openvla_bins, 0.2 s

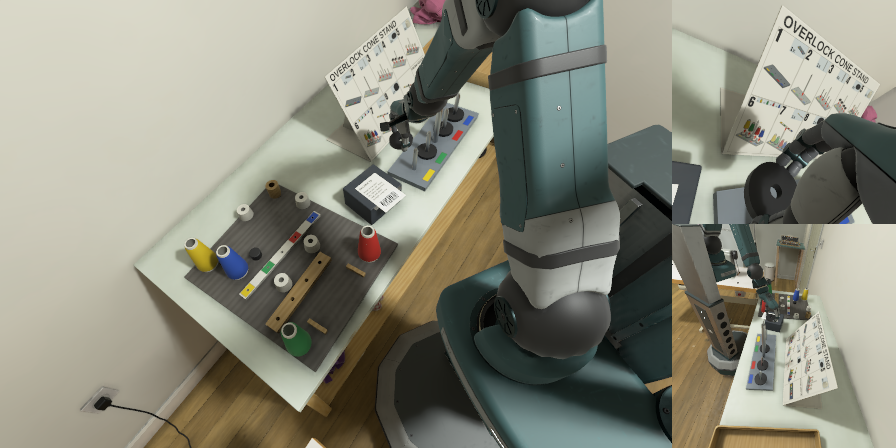R 166 -225 920, 11 54 84, -18 -82 55, 54, tips 14 11 124, 21 80 125, 4 79 125. Base. Camera 1636, -11 -54 -83

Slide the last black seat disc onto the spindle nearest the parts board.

151 124 142 129 134 137 103 128 128 128 128 128 128 128 128 128 128 128 128
